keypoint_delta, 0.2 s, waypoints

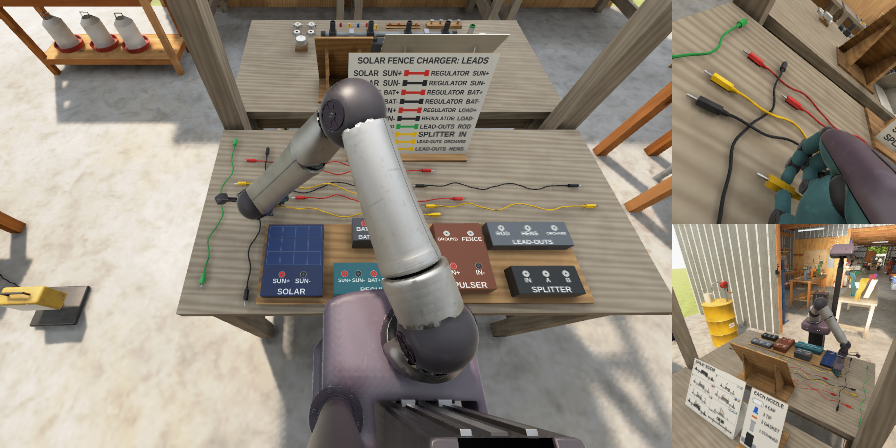R -199 769 468, 0 100 0, 10 0 99, 0, tips 18 36 106, 19 56 108, 6 44 66, -10 40 59, -21 40 53. Base. Head 0 62. Camera 1643, 0 88 47, 100 0 0

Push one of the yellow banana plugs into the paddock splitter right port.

R500480500500499496501499505t503522485i505478482m500500498r500501498l500501498 B500500500
